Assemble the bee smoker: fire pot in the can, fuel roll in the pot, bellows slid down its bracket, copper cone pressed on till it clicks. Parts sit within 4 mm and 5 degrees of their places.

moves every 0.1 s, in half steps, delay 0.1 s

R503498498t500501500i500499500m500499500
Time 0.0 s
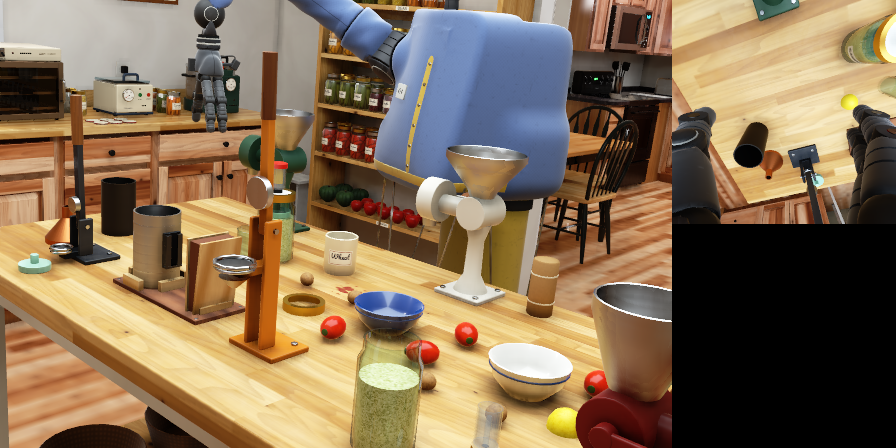C515 R422572752500600500544500410152t500408677i515590678m485590678e430455856

R495500498t500502501i500498501m500498501
R481506499500498500500t500507503i500495502m500495502
R468512500500496500500t500502501i500499501m500499501
R453518499500496500500t500511503i500492502m500492502
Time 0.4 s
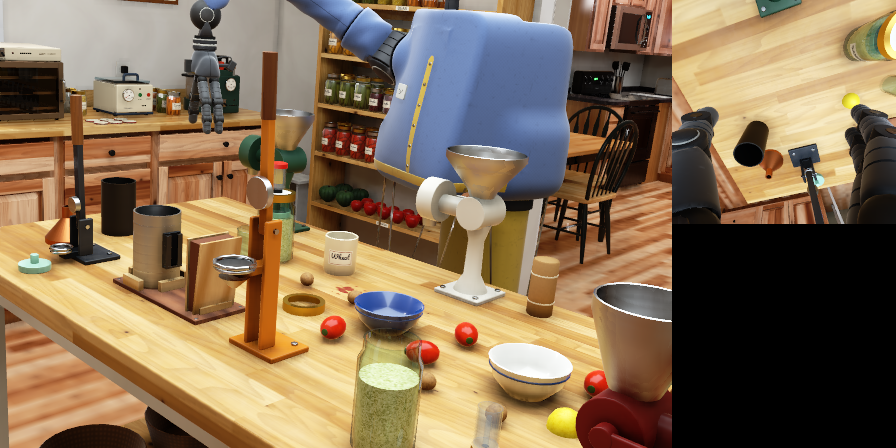C515 R417574752501600500545500411152t500413679i515587680m485587680e429456856

R446520498501496502500t500500498i500499499m500499499
R444520499501494502500t500500497i500498498m500498498e490514490
R446520498499494503500t500498497i500501498m500501498e490516490
R448520497499496503500t500502499i500498499m500498499e490518490
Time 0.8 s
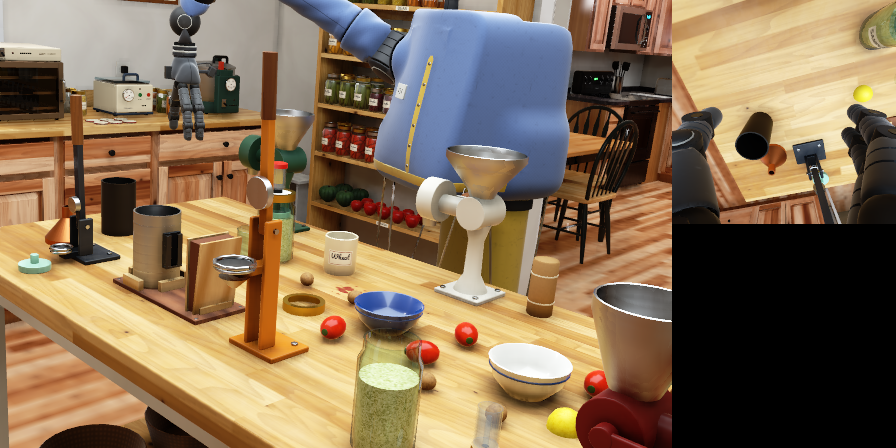C515 R404579752501600500549500413146t500415677i515584679m485584679e426460853

R446520498499496503500t500504500i500496500m500496500e488520486
R446518498498494501500t500505500i500495500m500495500e488520486
R444522499500494500500
R446522498501496502500t500503500i500496500m500496500
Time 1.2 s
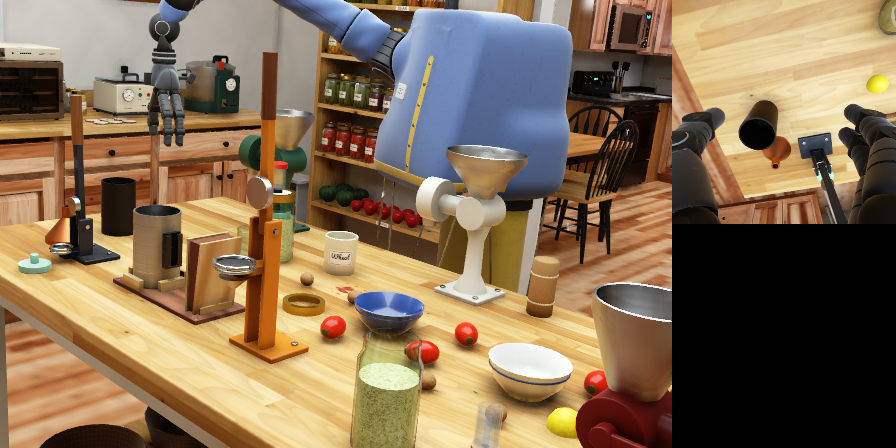C515 R391584752501600500552499415136t500420677i515579679m485579679e424463850

R446522498499496503500t500507500i500496500m500496500
R447524500499496503500t500503500i500496500m500496500
R447528500499494503500t500507500i500497500m500497500e489520476
R448528497499494503500t500502500i500496500m500496500e484530477
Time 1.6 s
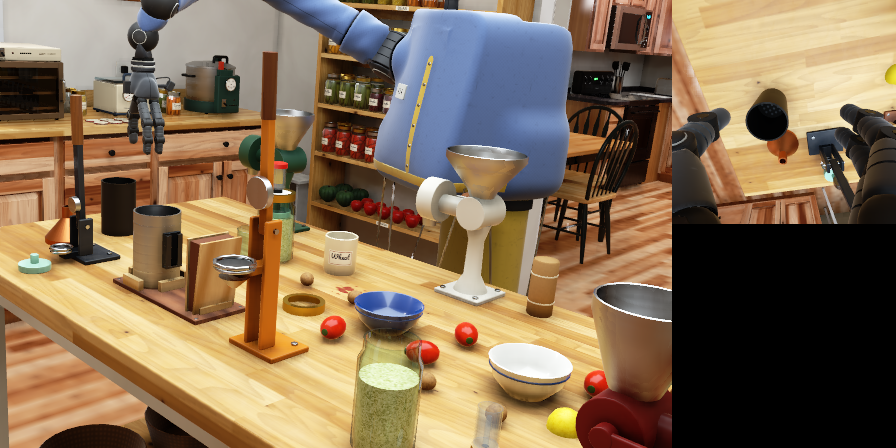C515 R378591752501600500555499417126t500426677i515574679m485574679e422467846

R451532498501496502500t500506500i500496500m500496500e479544480
R452540500501496502500t500505501i500494501m500494501
R462540498499496503500t500500499i500498500m500498500e480546486
R483534498t500500499i500497499m500497499e479552500
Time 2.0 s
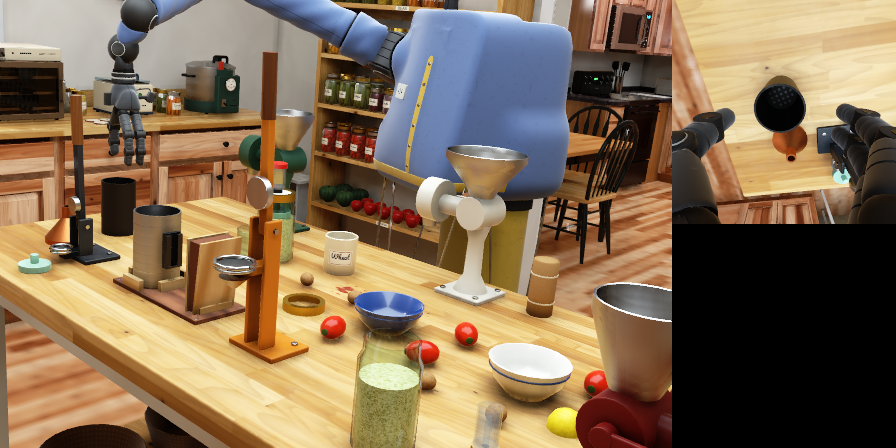C515 R367601751501600500558500419116t500431677i515569679m485569679e418476842

R497524499499498503500t500500499i500498499m500498499e484544504
Rt500503500i500497499m500497499
Rt500502500i500498500m500498500
Rt500513501i500489501m500489501
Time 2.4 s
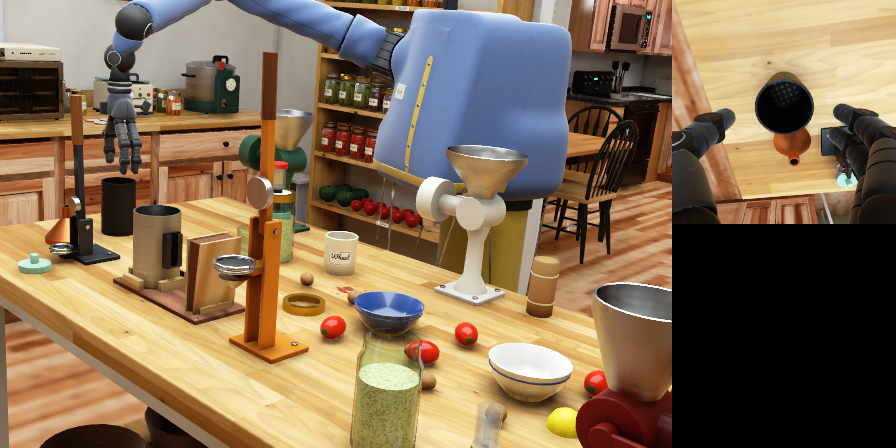C515 R367603751500600500559500419111t500432676i515566678m485566678e416481843

Rt500502500i500499500m500499500
Rt500506500i500493500m500493500
Rt500495500i500504500m500504500
R504494500i500503500m500503500
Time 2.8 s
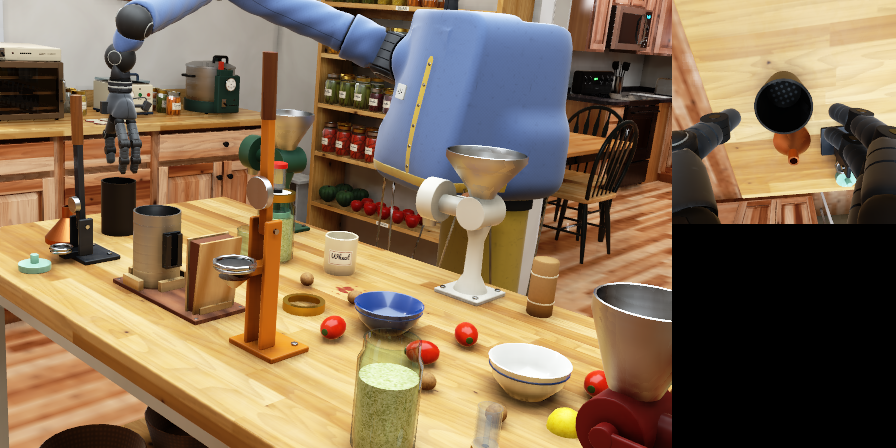C515 R366603751500600500559500419100t500438677i515560678m485560678e416481843

Rt500496500
hold
hold
R503514498t500501500i500499500m500499500
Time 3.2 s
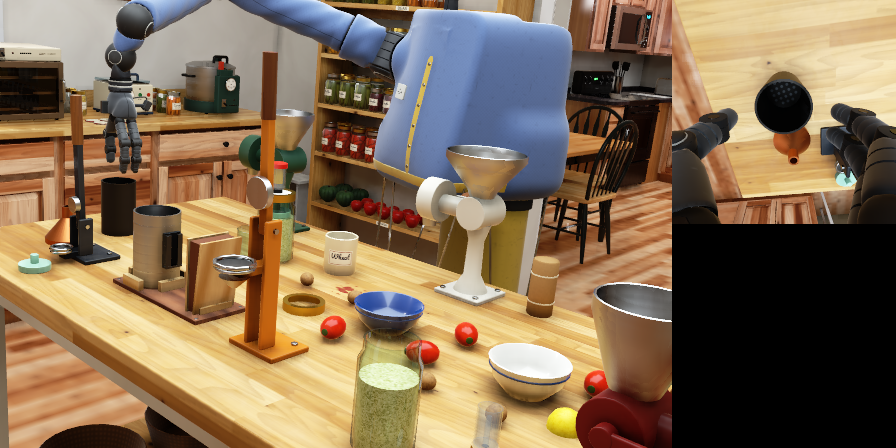C515 R367603751500600500559500419107t500434677i515564678m485564678e416481843

R503530498t500503500i500498500m500498500
R502540499t500506500
R502544499t500502500i500498500m500498500
R503538498500500500500t500505500i500496500m500496500
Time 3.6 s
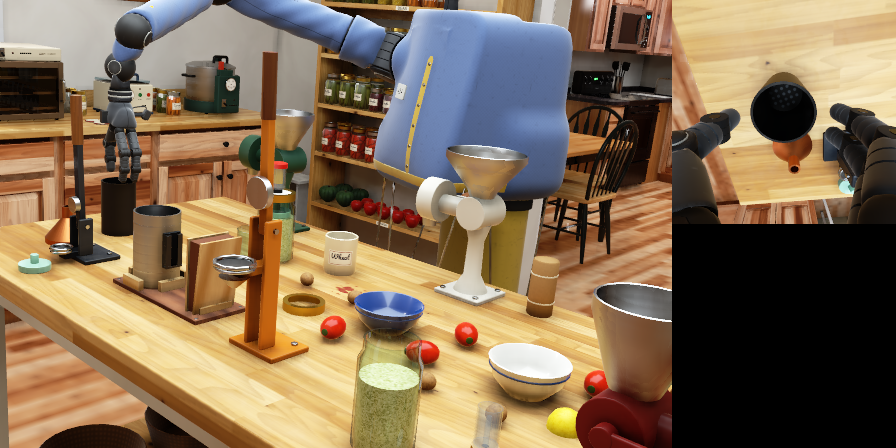C515 R367611751500600500559500419101t500438677i515562678m485562678e414486842

R504526500t500499500i500499500m500499500
R504512500500500500500t500505500i500495500m500495500
Rt500498500i500501500m500501500
hold
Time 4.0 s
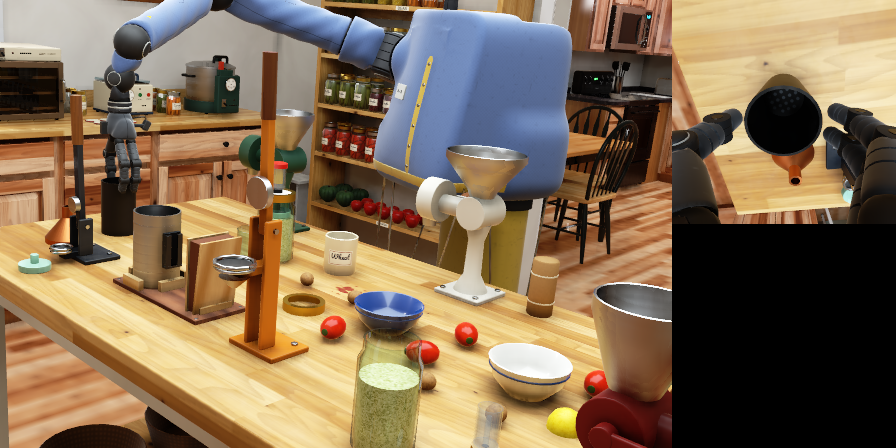C515 R367616751500600500559500419097t500440677i515559678m485559678e414489841

Rt500501500i500496500m500496500
Rt500504500i500496500m500496500
Ri500496500m500496500
Rt500503500i500495500m500495500
hold
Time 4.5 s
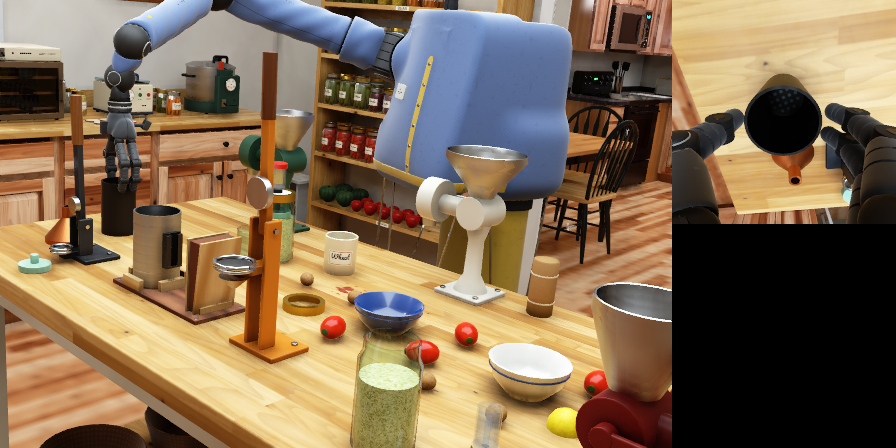C515 R367616751500600500559500419090t500443677i515556678m485556678e414489841

Rt500502500i500495500m500495500
Rt500503500i500495500m500495500
Ri500495500m500495500
Rt500499500i500495500m500500499
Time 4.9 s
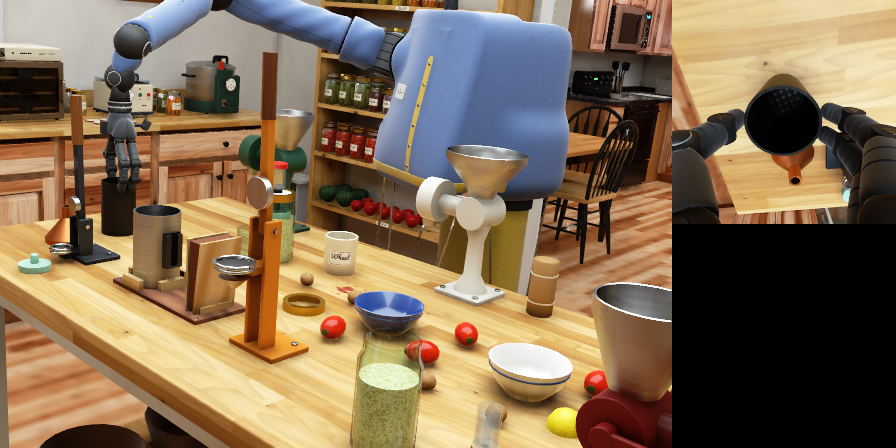C515 R367615751500600500559500419083t500444677i515549678m485551678e414489841

Rt500500499i500499500
Rt500508499i500495499m500494499
Rt500517499i500490499m500488500
Rt500522498i500485498m500484499
hold
Rt500522497i500483498m500482498
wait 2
R503480498
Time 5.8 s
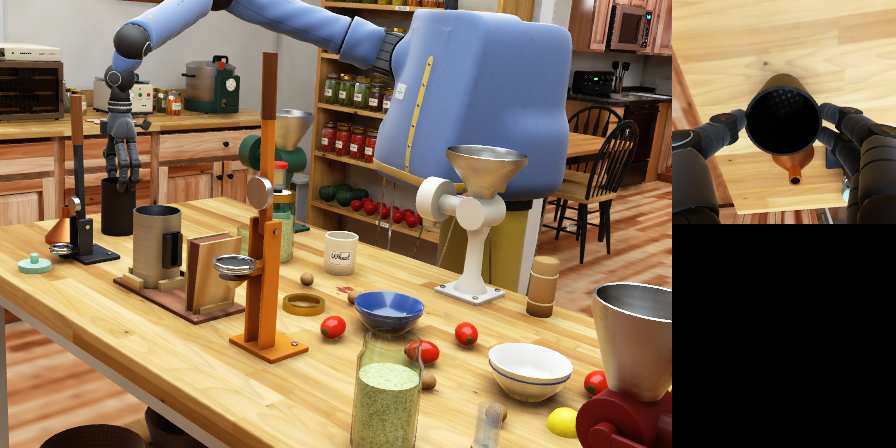C515 R367616751500600500559500419080t500447676i515548678m485550678e414489841

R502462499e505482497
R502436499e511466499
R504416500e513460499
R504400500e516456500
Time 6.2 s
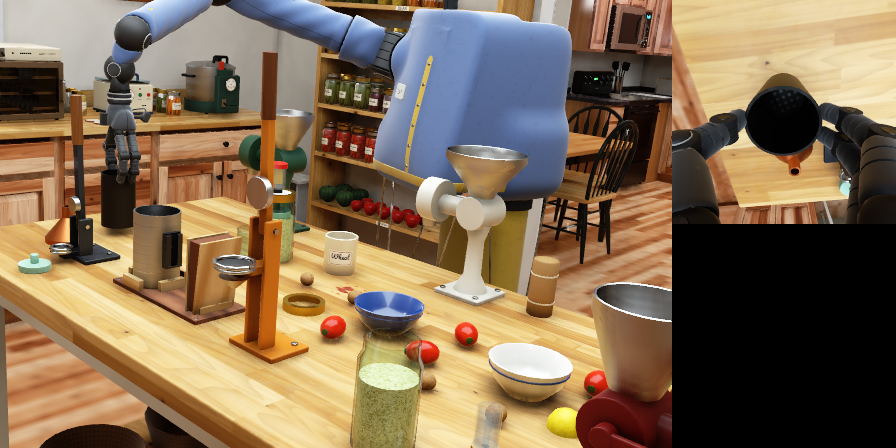C515 R367606751500600500559500419080t500447676i515548678m485550678e416481843

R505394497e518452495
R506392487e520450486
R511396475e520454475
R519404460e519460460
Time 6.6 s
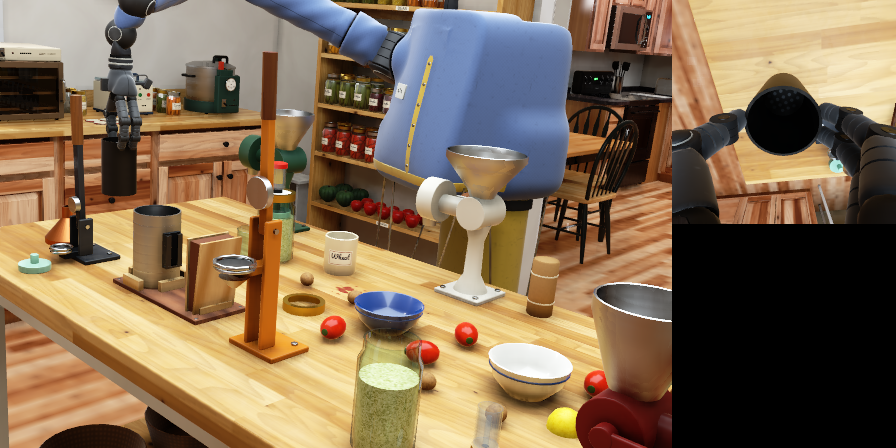C515 R367583750500600499559500419076t500448676i515545678m485550678e421469842

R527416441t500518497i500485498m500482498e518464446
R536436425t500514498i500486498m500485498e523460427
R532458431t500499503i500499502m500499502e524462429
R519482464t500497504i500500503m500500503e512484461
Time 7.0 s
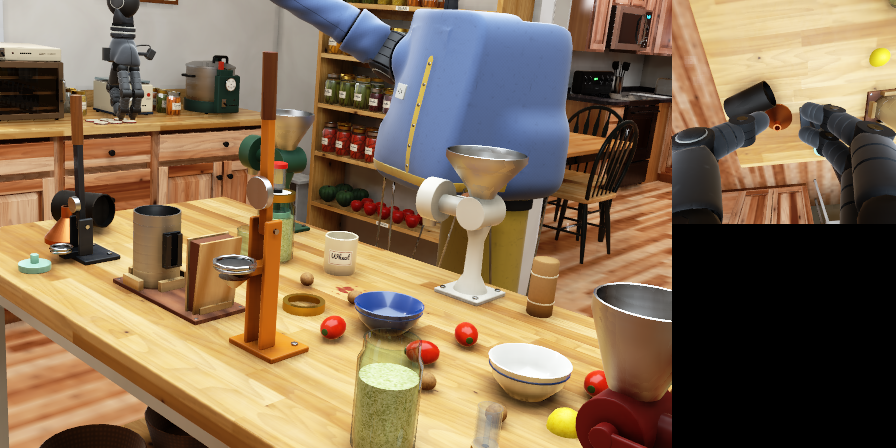C515 R373566736500600500559500419025t500476673i515524675m485524675e427459829

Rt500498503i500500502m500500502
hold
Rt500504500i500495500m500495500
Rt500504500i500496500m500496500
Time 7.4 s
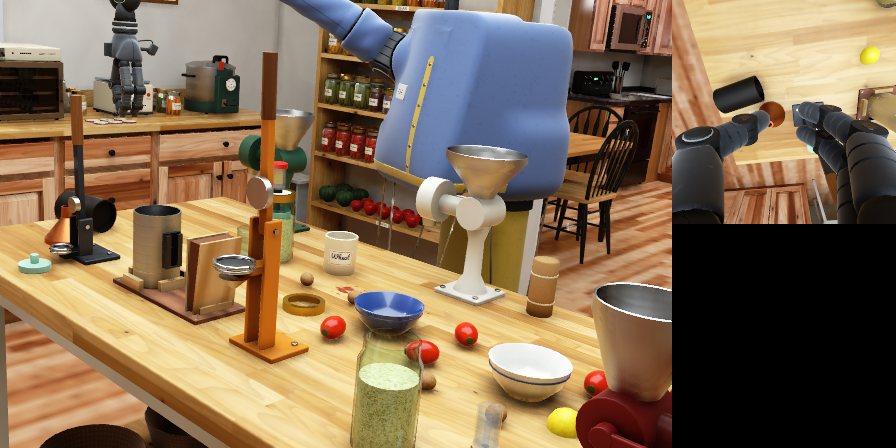C515 R374566734500600500559500419029t500473676i515525678m485525678e427458829

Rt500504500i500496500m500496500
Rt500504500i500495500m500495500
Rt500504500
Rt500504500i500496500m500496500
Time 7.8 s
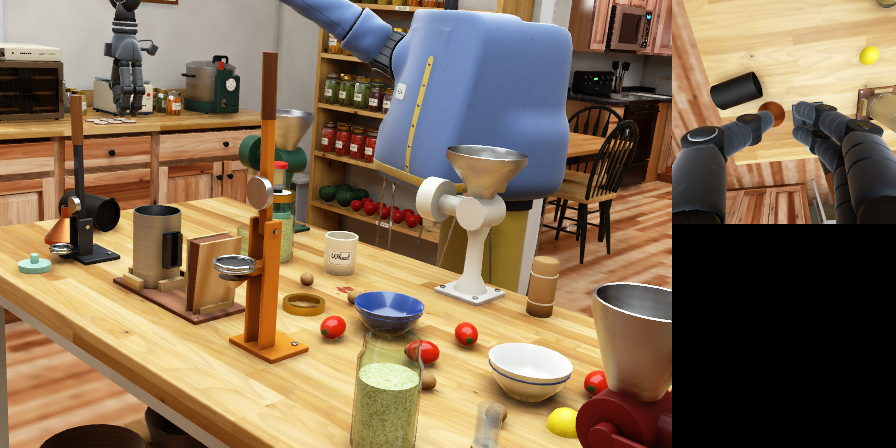C515 R374566734500600500559500419019t500478676i515519678m485520678e427458829

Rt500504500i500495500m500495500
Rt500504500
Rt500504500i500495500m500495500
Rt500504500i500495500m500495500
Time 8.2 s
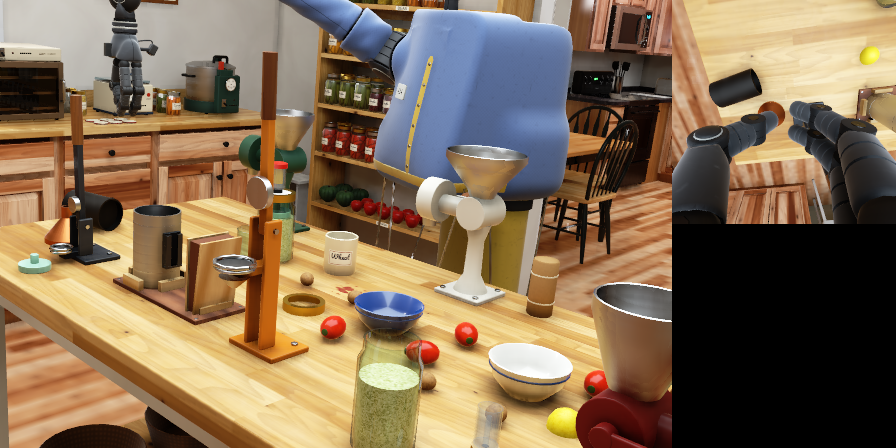C515 R374566734500600500559500419009t500483676i515514678m485515678e427458829

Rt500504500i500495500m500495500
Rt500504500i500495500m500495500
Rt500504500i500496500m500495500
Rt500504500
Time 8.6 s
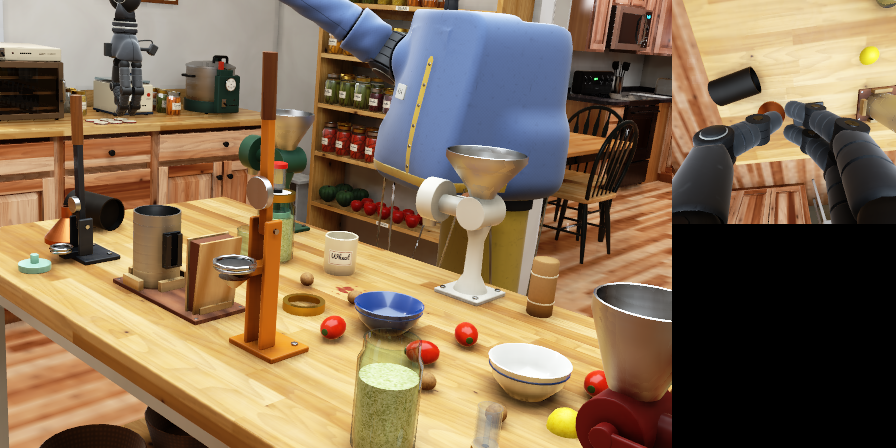C515 R374566734500600500559500419000t500488676i515509678m485509678e427458829

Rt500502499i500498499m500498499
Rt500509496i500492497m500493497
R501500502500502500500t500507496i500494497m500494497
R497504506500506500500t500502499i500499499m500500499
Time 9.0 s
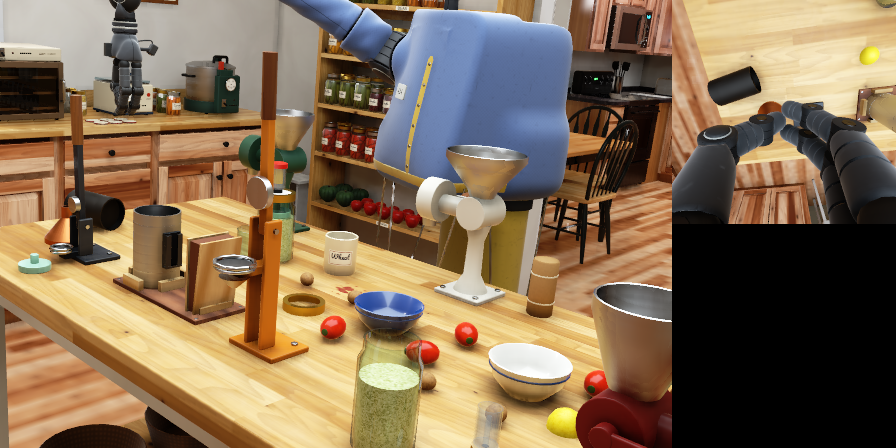C515 R374566734500600500559500419000t500492675i515505677m485505677e427459829

R492510509499510498500t500493501i500508501m500508501
R489516513498512497500t500491502i500510501m500510501
R487520514499514498500t500490502i500511501m500511501
R487520514499516498500t500493501i500508501
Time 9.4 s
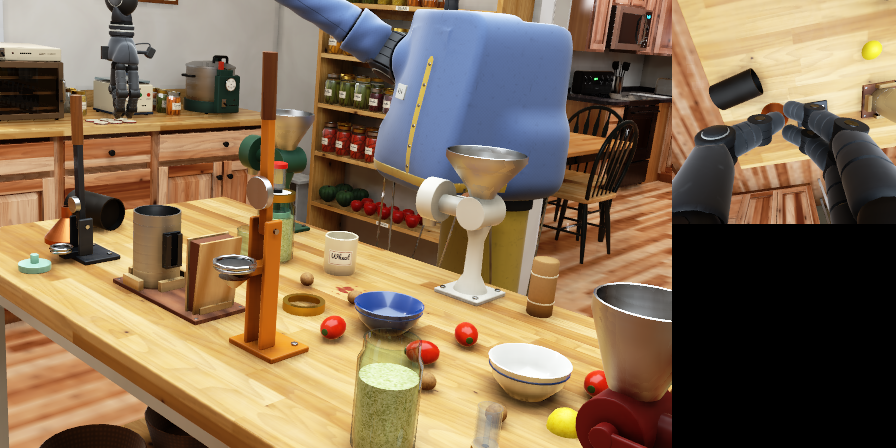C515 R371569737502600499552498415004t500486676i515512678m485512678e425462831

R487518514498516497500t500493500i500507500m500507500
R488518516498514497500i500505500
R488518516499514498500t500494500i500506500m500506500
R486518515499516498500
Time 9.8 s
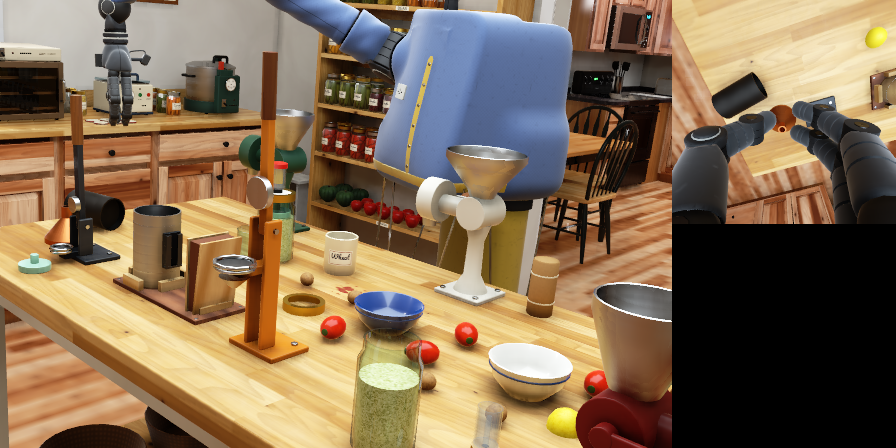C515 R368574740504600498542496409019t500478676i515520678m485520678e422467834

R486518515499516498500t500495500i500506500m500506500
R487520514499514498500
R487520514498514497500t500495500i500506500m500506500
R487518514500516496500i500504500
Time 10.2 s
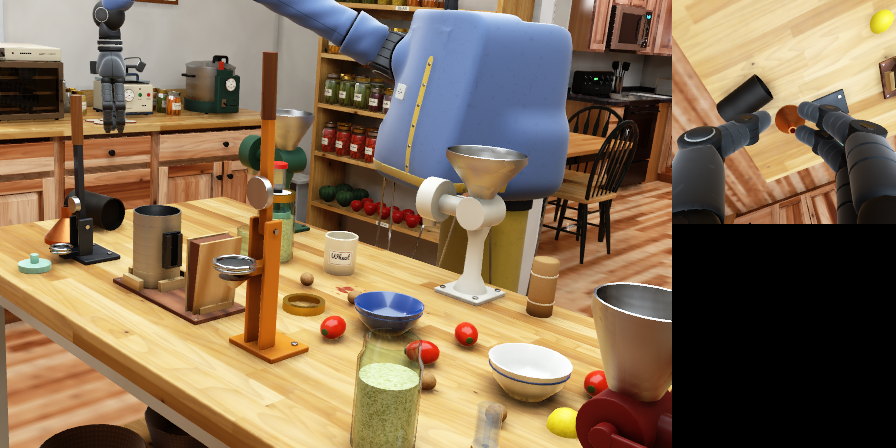C515 R364580744507600496529494405032t500472676i515527678m485527678e420472837

R486516515501516497500t500494500i500505500m500506500e492520498
R487518514499514498500i500504500e492520502
R488520516499514498500t500494500i500506500m500505500
R487520517501516497500
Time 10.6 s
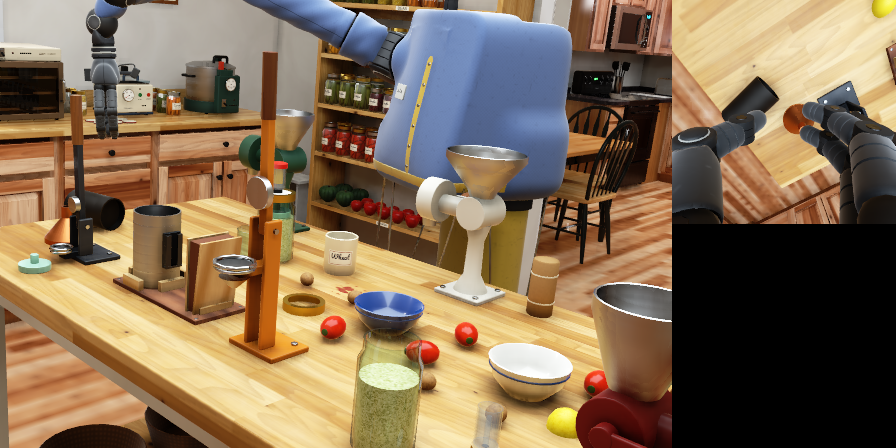C515 R360584747508600495519493402043t500467677i515532678m485532678e418476838

R486518515500516496500t500495500i500506500m500505500
R487518514498514497500i500504500m500504500
R487520514499514498500t500495500i500505500m500506500
R487518514501516497500t500496500i500504500
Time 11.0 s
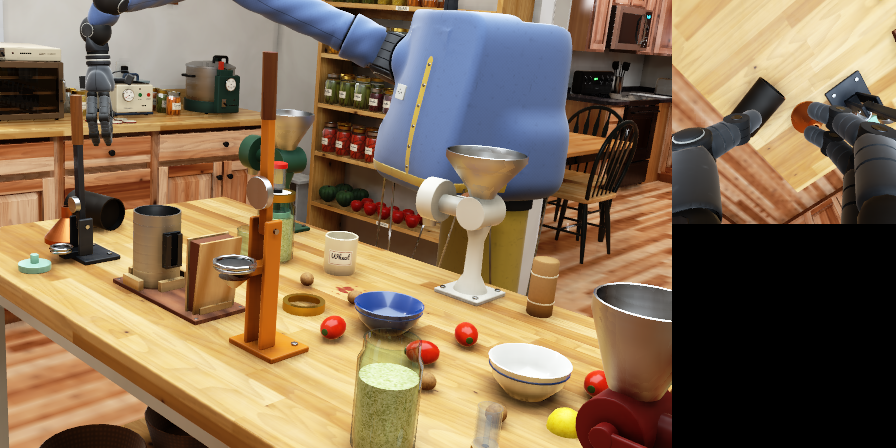C515 R357589751511599493507493401054t500461677i515538678m485537678e416480840

R487516514501516497500t500494500i500506500m500506500
R487518514500514496500
R487520517500514496500t500494500i500506500m500506500
R487520517501514497500
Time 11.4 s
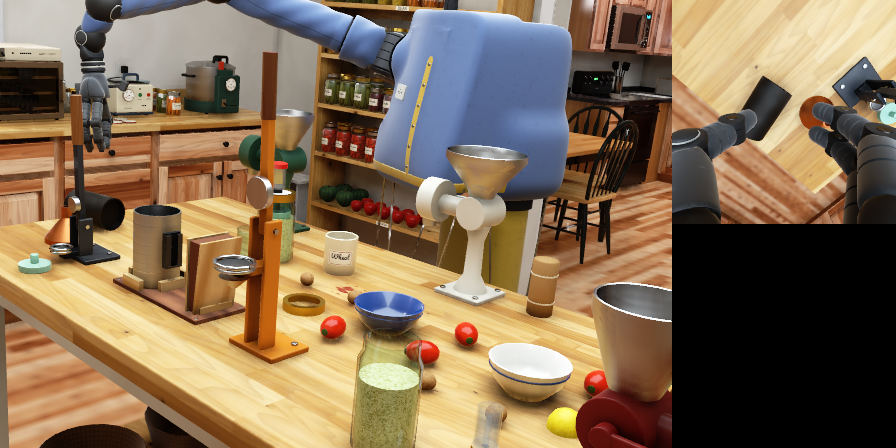C515 R353594754513599492495493400065t500455677i515543678m485543678e415485841

R486518515501514497500t500494500i500506500m500506500
R487518514500516496500t500496500i500504500
R487518514501516497500t500494500i500506500m500506500
R487518514501514497500t500496500i500504500
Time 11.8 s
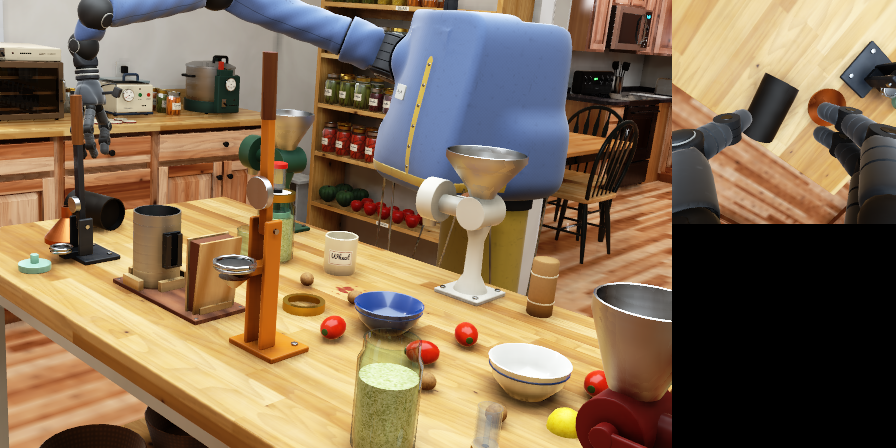C515 R349598758515598491483493402077t500450677i515549678m485549678e413490842

R487520514501514497500t500495500i500506500m500506500
R486518515501516497500t500496500i500504500e494520490
R487518514500514496500t500494500i500506500m500506500
R487518514500514496500t500496500i500504500
